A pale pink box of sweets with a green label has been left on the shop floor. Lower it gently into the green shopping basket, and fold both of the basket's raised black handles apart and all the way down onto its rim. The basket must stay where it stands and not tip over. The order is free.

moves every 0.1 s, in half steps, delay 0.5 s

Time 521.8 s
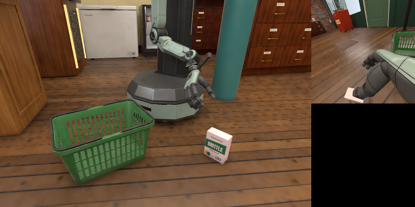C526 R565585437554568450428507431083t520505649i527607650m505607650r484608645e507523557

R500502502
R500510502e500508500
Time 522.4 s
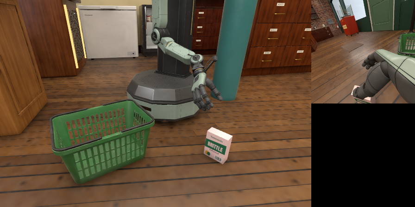C526 R573586437555565448431501428083t520505649i527607650m505607650r484608645e509523554

R500546500e502540498
R500540500e500540500
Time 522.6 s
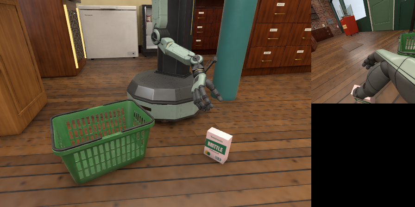C526 R573588437555565448431501428083t520505649i527607650m505607650r484608645e509524554

R500538500e500540500
R500538500e500540500
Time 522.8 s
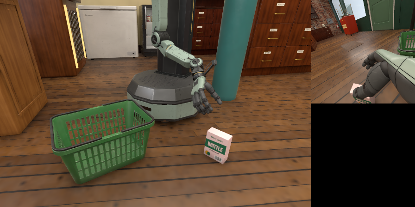C526 R573594437555565448431501428083t520505649i527607650m505607650r484608645e510530554

R500538500e500540500
R500532500e498540502
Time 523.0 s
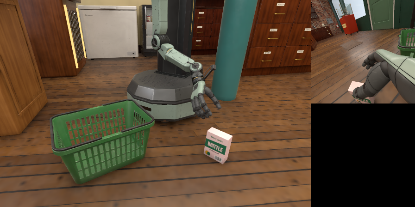C526 R573600437555565448431501428083t520505649i527607650m505607650r484608645e510535554

R500518500e497532504
hold
